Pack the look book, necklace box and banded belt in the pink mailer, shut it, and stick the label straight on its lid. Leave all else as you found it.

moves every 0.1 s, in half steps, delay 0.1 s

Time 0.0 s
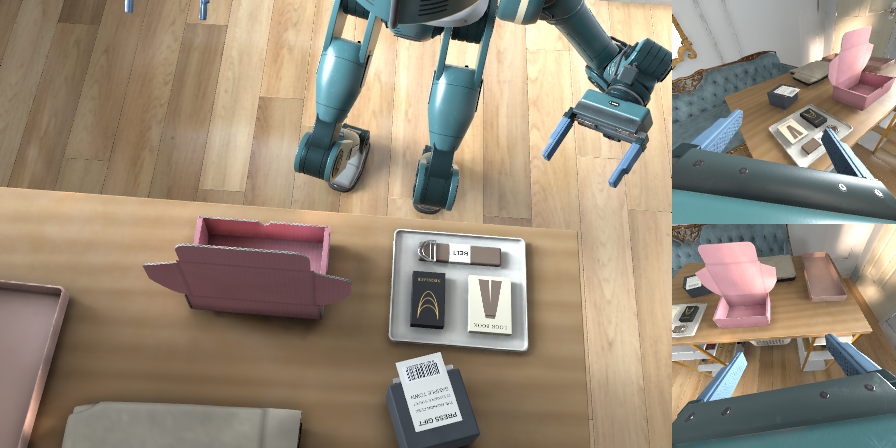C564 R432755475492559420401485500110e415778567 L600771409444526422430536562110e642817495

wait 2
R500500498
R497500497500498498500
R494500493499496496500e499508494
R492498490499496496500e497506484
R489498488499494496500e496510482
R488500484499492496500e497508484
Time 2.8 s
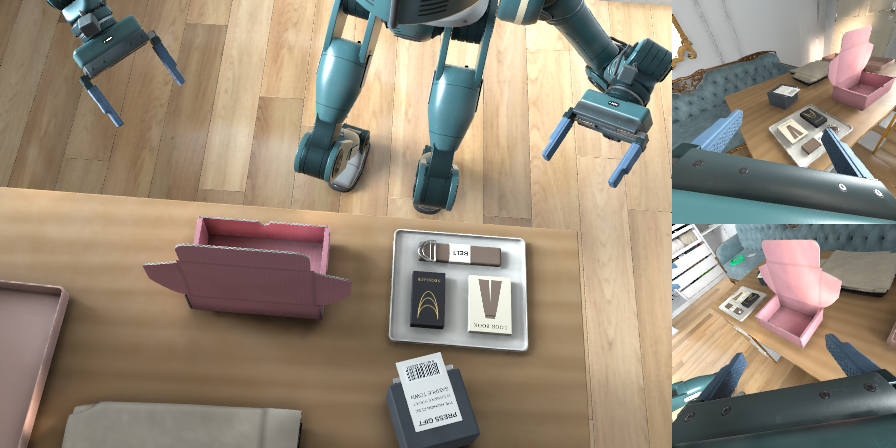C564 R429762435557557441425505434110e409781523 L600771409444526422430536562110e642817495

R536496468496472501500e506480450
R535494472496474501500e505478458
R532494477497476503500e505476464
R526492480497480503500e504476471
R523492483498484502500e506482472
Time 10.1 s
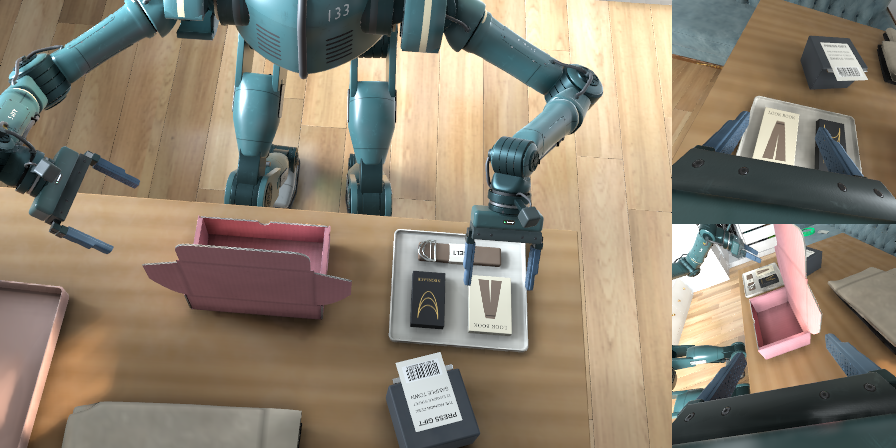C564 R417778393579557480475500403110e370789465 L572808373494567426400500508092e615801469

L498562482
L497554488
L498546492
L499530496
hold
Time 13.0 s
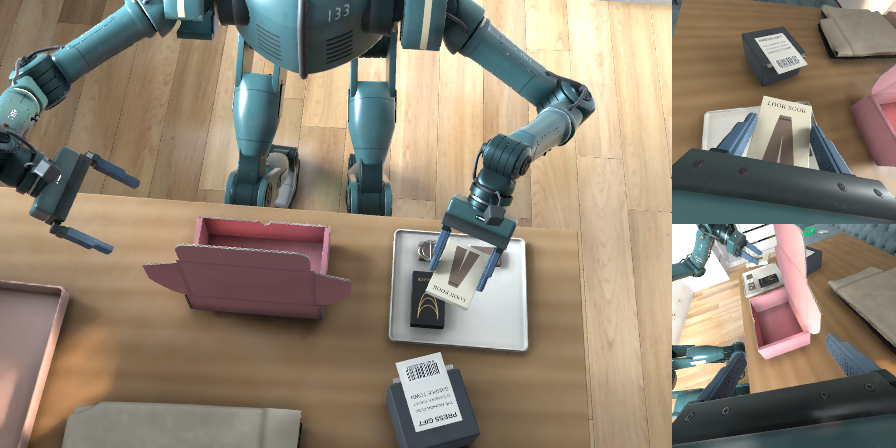C564 R417778393579557480475500403110e370789465 L550800375465567435412500548073e610803461

L392486540500564502500
L392486538500564500500
L389488536500562500500
L388492530500556500500
L387498525500548500500
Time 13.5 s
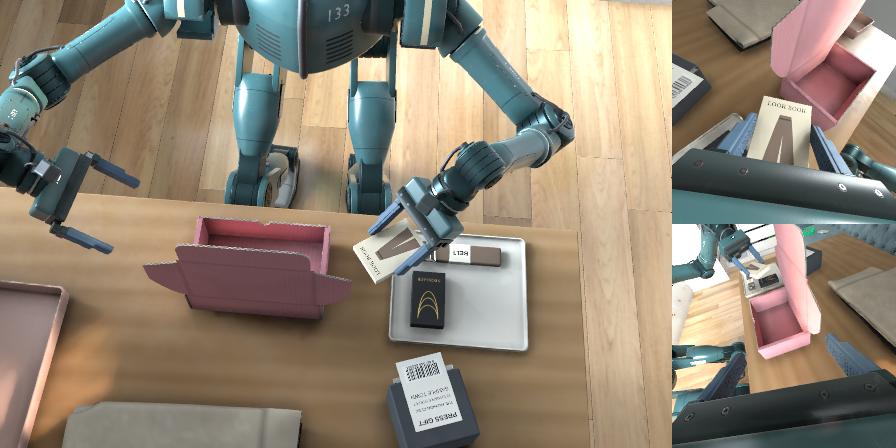C564 R417778392579558480475500403110e370789465 L521797385434567466454500589073e598805448

L388504512500536500500
L386506504500530502500
L388508502500524502500
L389510499498522500500
L389510497498522500500e407496467
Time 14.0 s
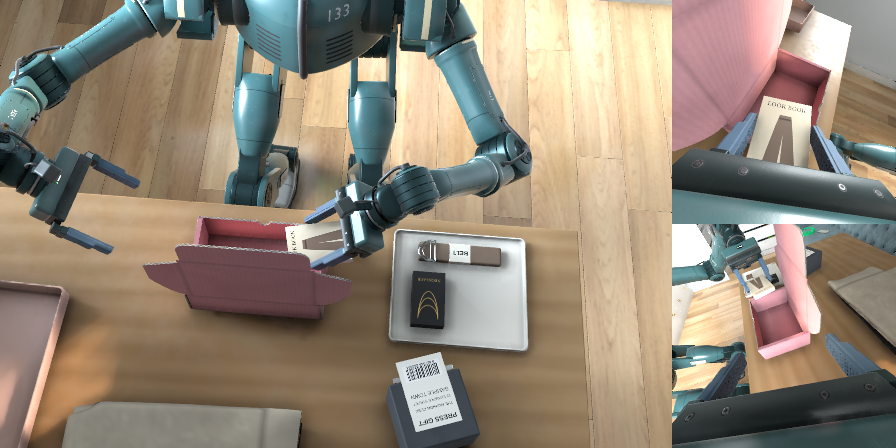C564 R417778392579558480475500403110e370789465 L490798389426567491488499599073e577805433

L393510499500522500500
L408510499500518500500
L428506497498514500500
L460502496
L485500499500502500500
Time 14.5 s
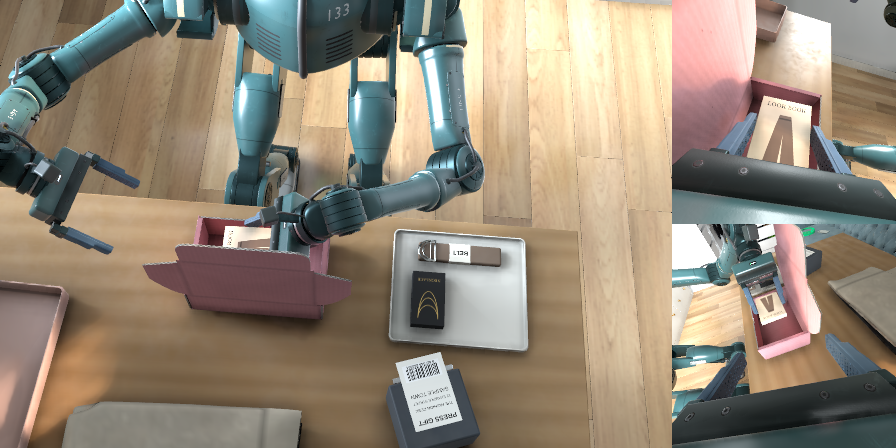C564 R417778392579557480475500403110e370789465 L464800389426567505506500600073e555802426

hold
hold
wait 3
L502500500
hold
hold
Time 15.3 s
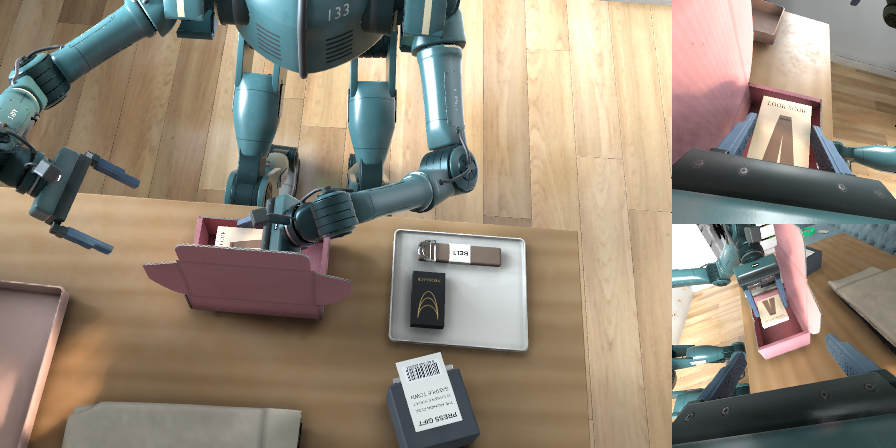C564 R417778392579557480475500403110e370789465 L462800388426567505507500600073e553801426

hold
L501526496
L501554494
L501572494
L499572496
L500562498
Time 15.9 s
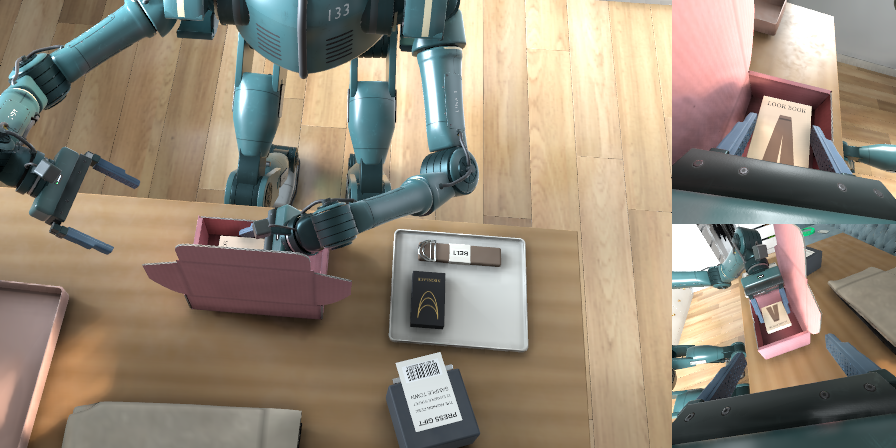C564 R417778392579557480475500403110e370789465 L462810387426567505507500600073e555806428

L500546498
L500534500
L500528500500500500513
L500516500
hold
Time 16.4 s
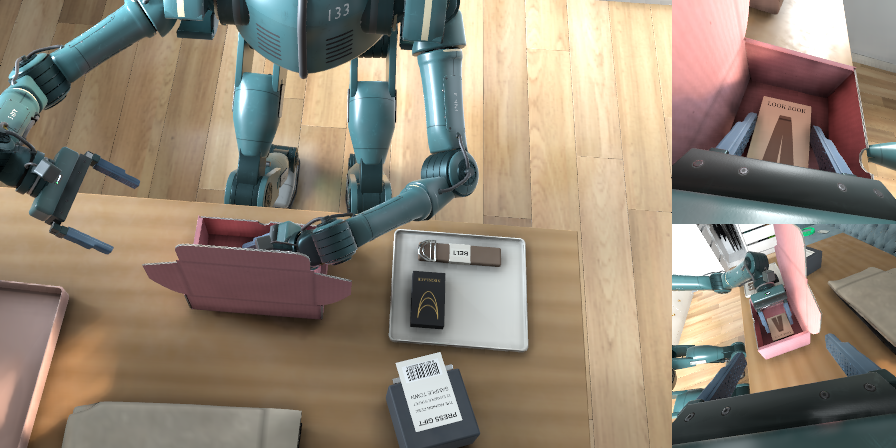C564 R417778392579557480475500403110e370789465 L462822387426567505507500600078e555812431

hold
hold
hold
L506464501
L515428501e501474487
L521404502
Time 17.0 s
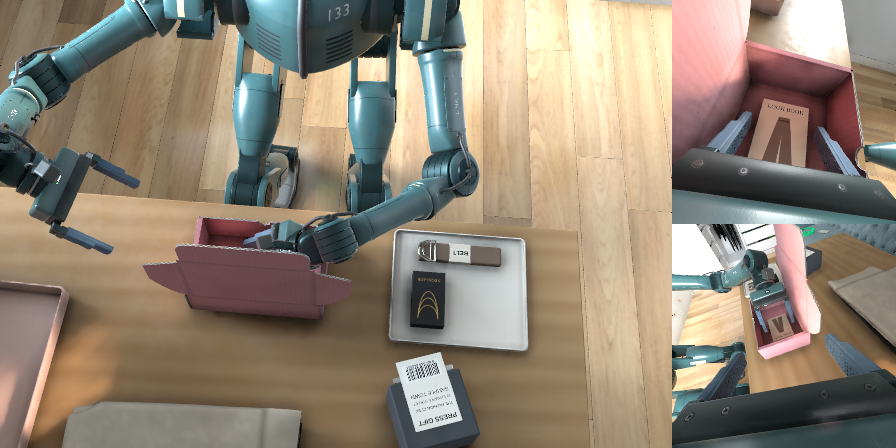C564 R417778392579557480475500403110e370789465 L463818387426567505507500600086e556811430

L527402502
L554418503500494502500
L581446505501488504500
L602466507499486506500
L606480508499484506500
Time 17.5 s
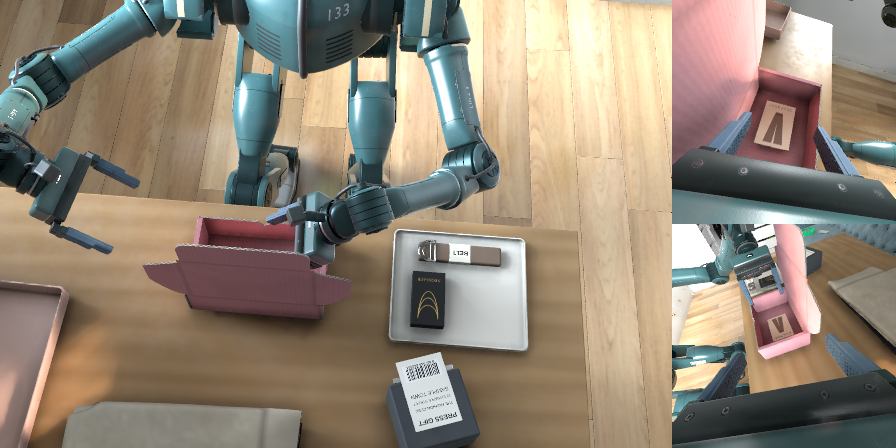C564 R417778392579557480475500403110e370789465 L478798388425566501501500600086e564803428

L608488505501480506500
L609492503501474504490
L605498496500460502500e581514554
L599504487502448502500
L588510483502440502500
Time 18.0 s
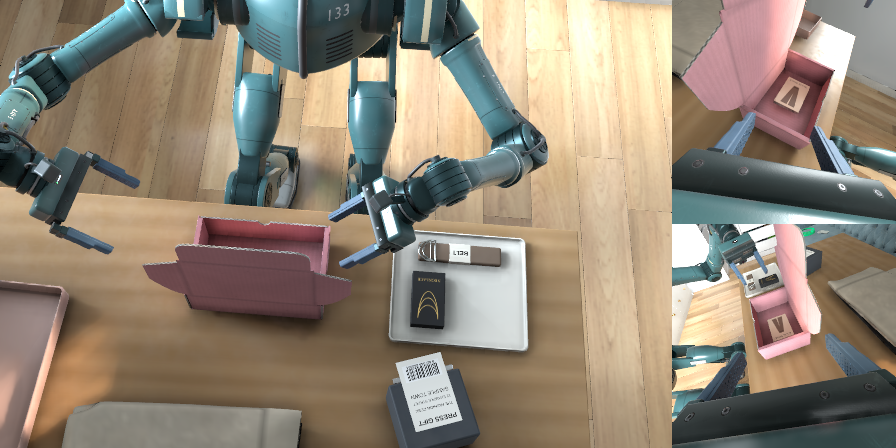C564 R417778393579557480475500403110e370789465 L507795388425563479473500596076e588807440

L578514481502438500500
L569516479502436498500
L565516478502436498500
L563516480502436498500
L563516480503436497500
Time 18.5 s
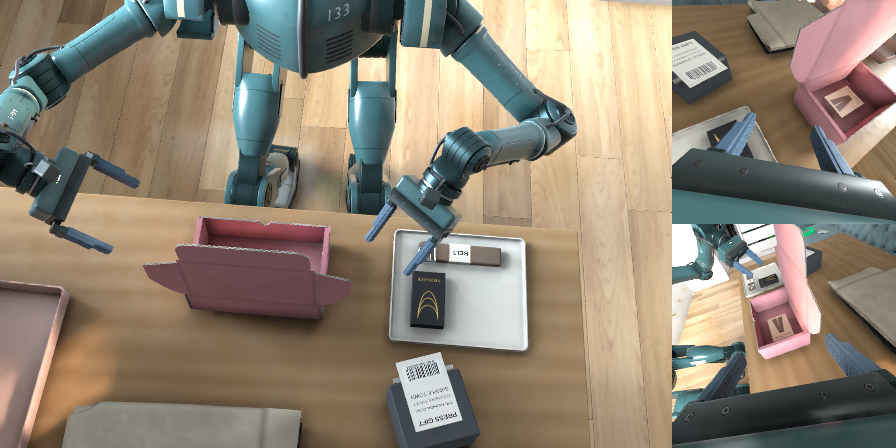C564 R417778393579557480475500403110e370789465 L527799383449564442424499565076e602807453

L564516482503436497500
L562516485502438498500
L555514488502446498500
L543512491502458500500
L523506495500476500500
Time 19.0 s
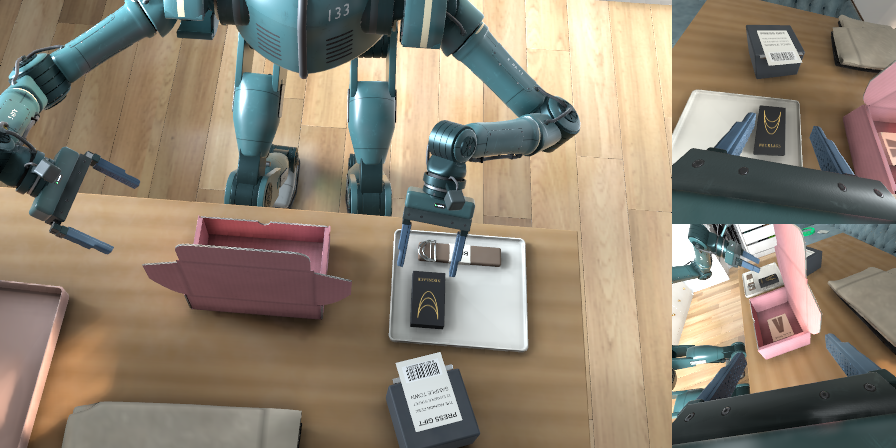C564 R417778393579557480475500403110e370789465 L542803379487566426401500517076e604806455

L510502498500490500500
hold
hold
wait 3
L498500500
hold
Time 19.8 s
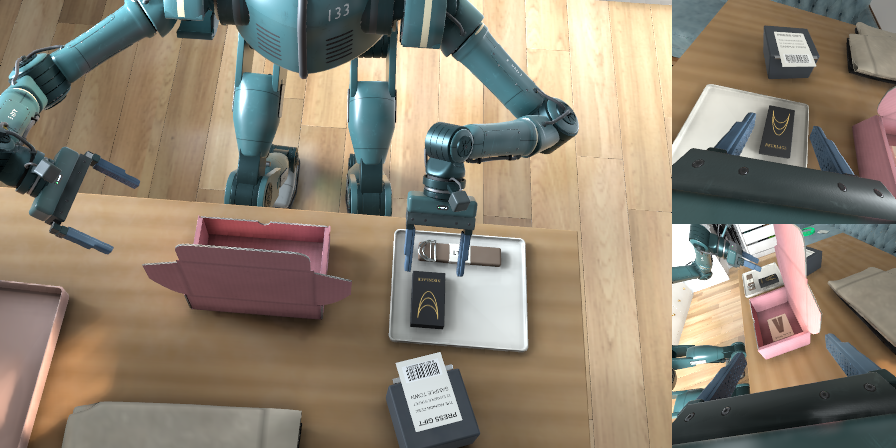C564 R417778393579557480475500403110e370789465 L545803379492566425400500510076e603807454

hold
hold
L499532484
L498562470500498500500
L497572468500496500500
L496560474
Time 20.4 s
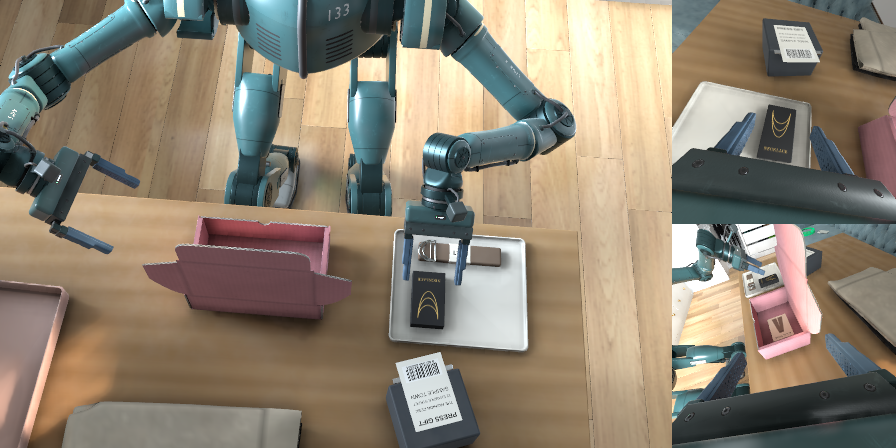C564 R417778392579557480475500403110e370789465 L544810375493566425400500509076e602809455

L498554482
L500548490
L501528496
L500510500
hold
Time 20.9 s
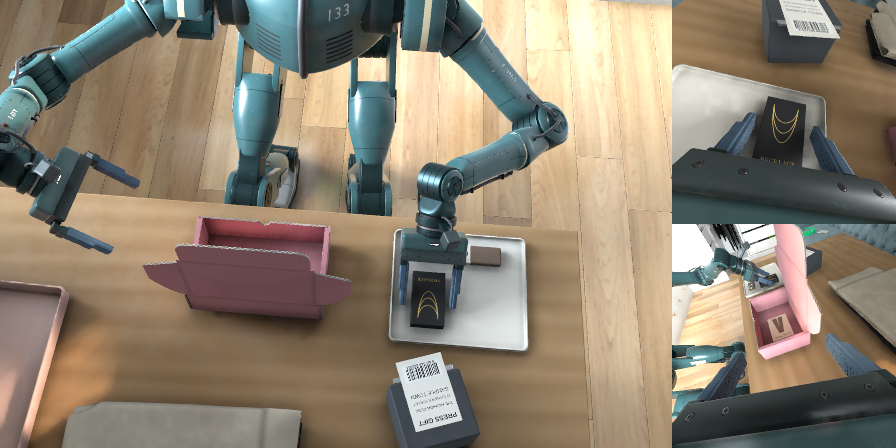C564 R417778392579557480475500403110e370789465 L544823371494566425400500508076e601814458

L500500500500500500495
hold
hold
L500498500500500500495
hold
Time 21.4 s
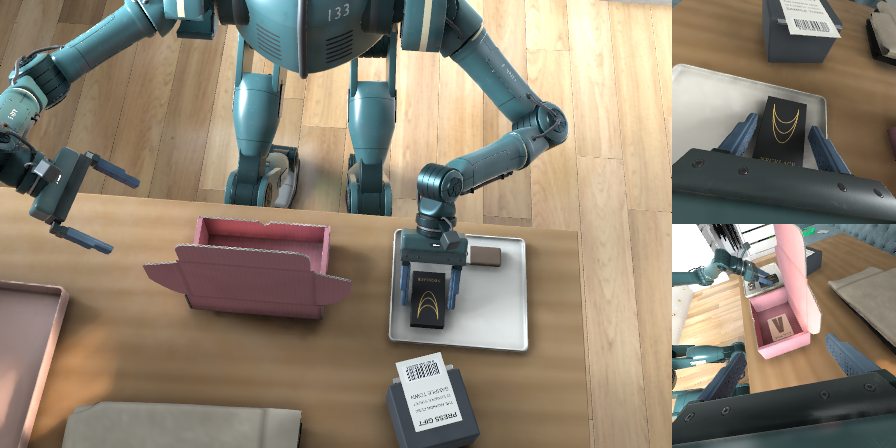C564 R417778393579557480475500403110e370789465 L544823371494566425400500508067e601814458

L500500500500500500495
hold
L500500500500500500495
hold
L500500500500500500495
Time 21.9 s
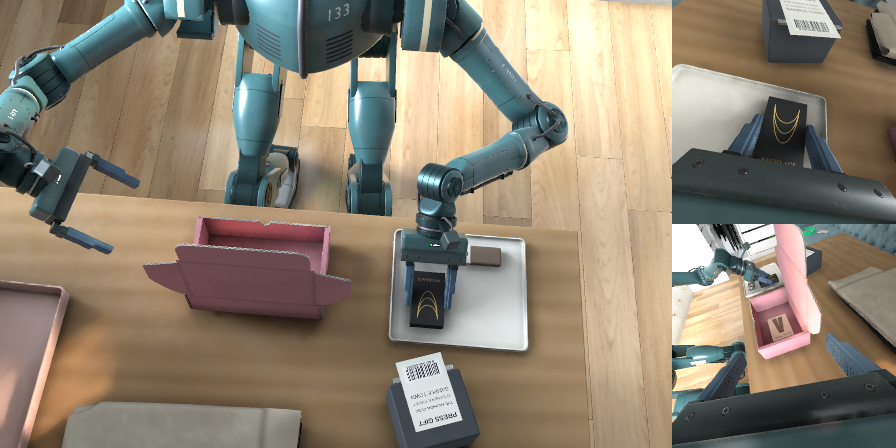C564 R417778393579557480475500403110e370789465 L544823371494566425400500508058e601814458

hold
hold
L500500500500500500505
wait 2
L500464500
L496428501500502500500
L483406508500516500500
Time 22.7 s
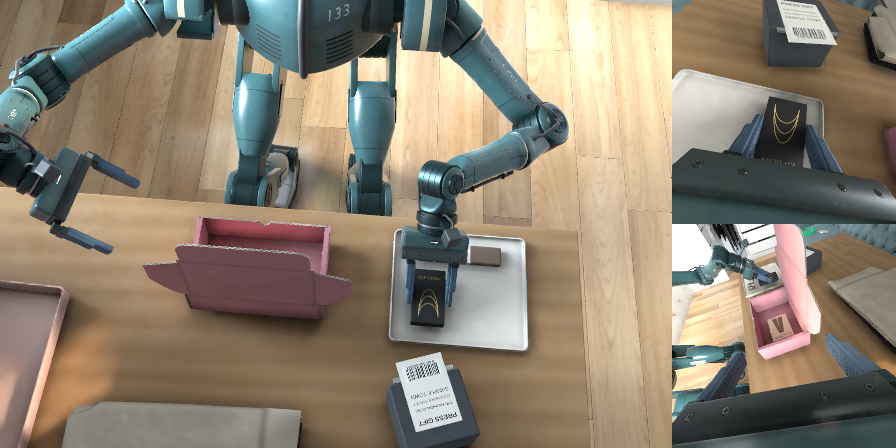C564 R417778392579557480475500403110e370789465 L544818371494565425400500508057e601813457

L467410517500532500500
L453432527500546500500
L442456533500558500500
L438472534500564500500
L436480536500564500500
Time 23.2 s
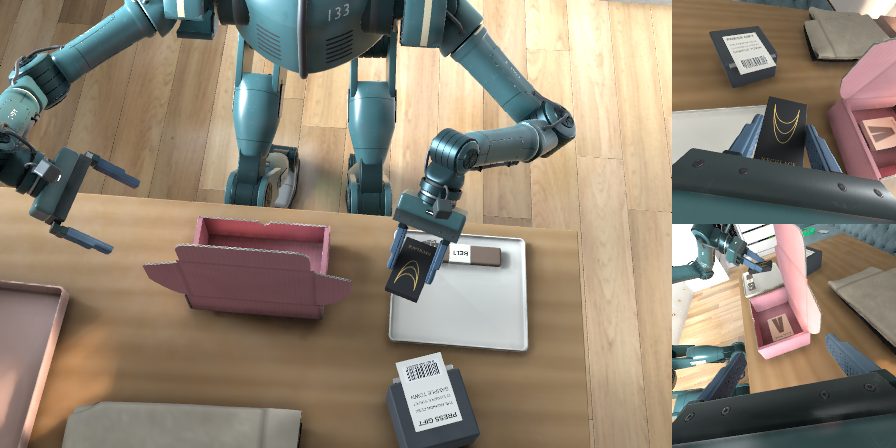C564 R417778392579557480475500403110e370789465 L532800377466566433411500545057e601806452

L432484537500562502500
L426488536500564502500
L413490533500564500500e455510461
L404494529500562500500
L394500521500554500500
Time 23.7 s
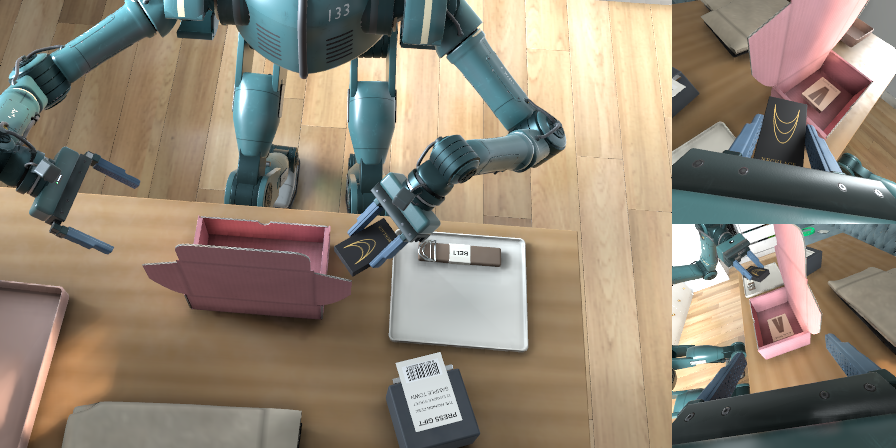C564 R417778393579557480475500403110e370789465 L512797387434566463451500587057e596806446

L390504512500544500500
L389508506500538500500
L390510501498534500500
L389510499498532500500
L394510500500530500500
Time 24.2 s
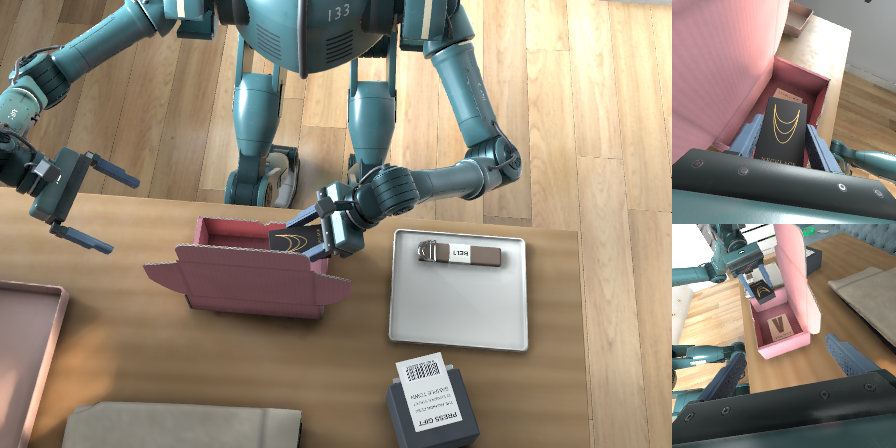C564 R417778392579558480475500403110e370789465 L482799389425566491488500599057e574805433

L410510499500526502500
L430508499500520502500
L461502498500512500500
L485500499
hold
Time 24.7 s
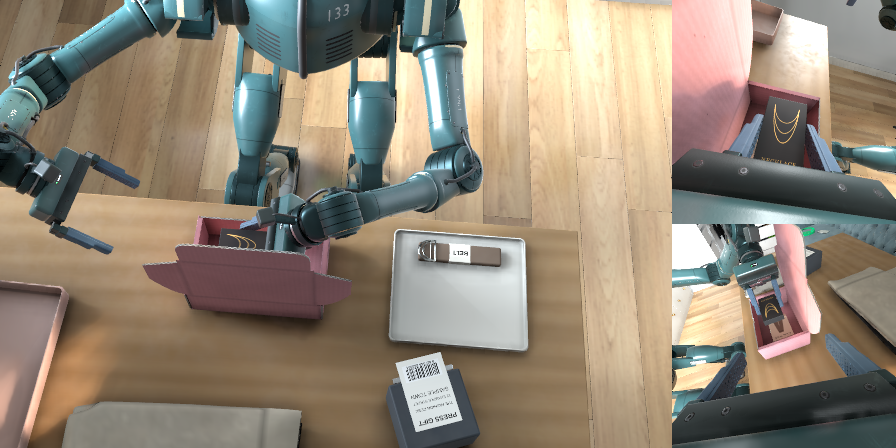C564 R417778392579557480475500403110e370789465 L463800389425566506507500600057e556802427

hold
hold
L499534496
L498566490
L500576490e499542516
L501564494
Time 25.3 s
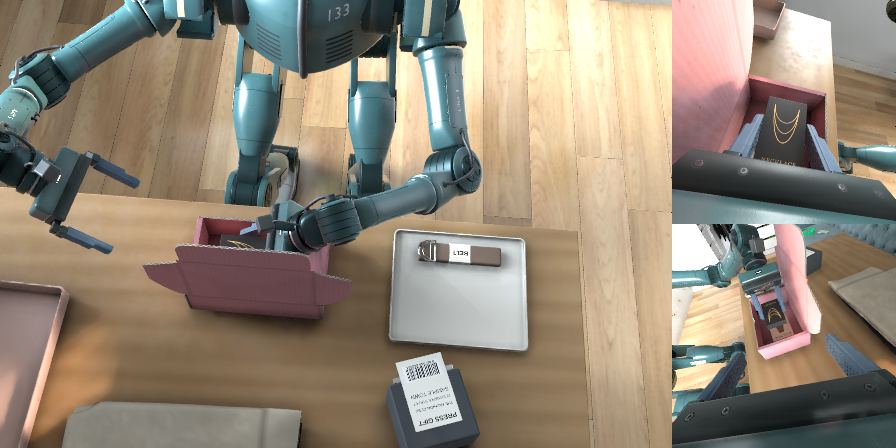C564 R417778392579557480475500403110e370789465 L463807388425566506507500600057e556805428

L500554498
L500538500498500500513
L500522500
L500506500500500500500
hold
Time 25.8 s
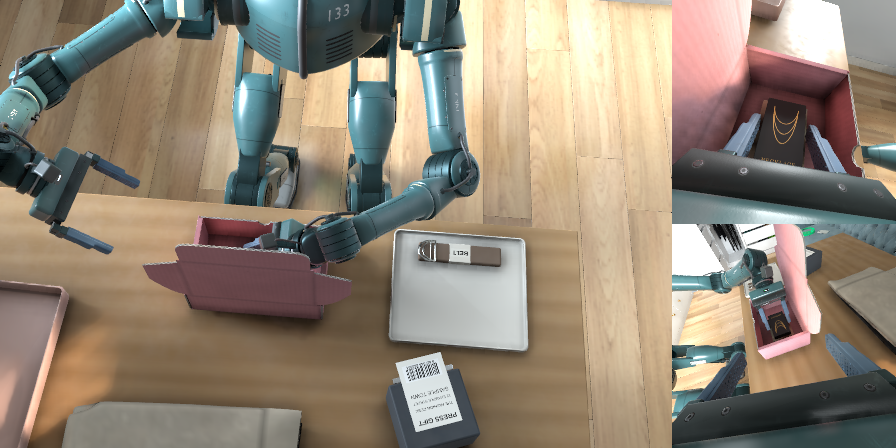C564 R417778393579557480475500403110e370789465 L463820387425566505507501600068e556812431

hold
hold
L508466500
L516430501
L527406502
L540408504500498500500
